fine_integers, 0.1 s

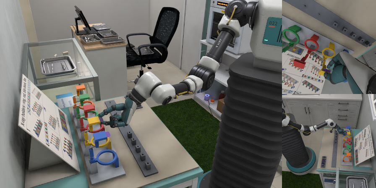R 656 -425 173, 77 -62 -11, 1 18 -98, 5, tips 16 32 125, 16 62 126, 7 43 71, -10 40 64, -21 39 57. Base. Camera 1158 151 686, -69 -54 -48, -61 79 -1
65648,-42471,17315,-7074,18126,-15146,549,1557,3205,12455,1596,6179,12572,675,4328,7122,-1028,4019,6361,-2144,3942,5734,0,0,0

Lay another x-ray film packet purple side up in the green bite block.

65661,-42474,17304,-7074,18125,-15145,531,1455,3220,12460,1597,6172,12566,654,4353,7351,-1028,4019,6600,-2146,3944,5893,7,-9,6
